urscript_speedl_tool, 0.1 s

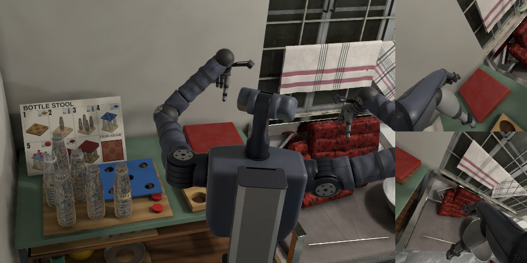R 626 941 1575, 0 100 0, 3 0 100, 96, tips 15 -12 123, 21 106 124, 4 106 125, -13 107 122, -28 104 102. L 156 894 1745, 0 100 0, -3 0 -100, 96, tips 15 12 123, 21 -106 124, 4 -106 125, -13 -107 122, -28 -104 102. Base. Camera 1255, 3 53 85, 100 -5 0

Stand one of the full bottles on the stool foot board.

speedl(in_tool([0.000, 0.000, 0.000, 0.00, 0.00, 0.00]), a=5) # right
rq_move(0) # right
set_thumb([0.000, 0.000, 0.000]) # right
set_index([0.000, 0.000, 0.000]) # right
set_middle([0.000, 0.000, 0.000]) # right
set_ring([0.000, 0.000, 0.000]) # right
set_little([0.000, 0.000, 0.000]) # right
speedl(in_tool([0.000, 0.000, 0.000, 0.00, 0.00, 0.00]), a=5) # left
rq_move(0) # left
set_thumb([0.000, 0.000, 0.000]) # left
set_index([0.000, 0.000, 0.000]) # left
set_middle([0.000, 0.000, 0.000]) # left
set_ring([0.000, 0.000, 0.000]) # left
set_little([0.000, 0.000, 0.000]) # left
set_base([0.000, 0.000, 0.63])
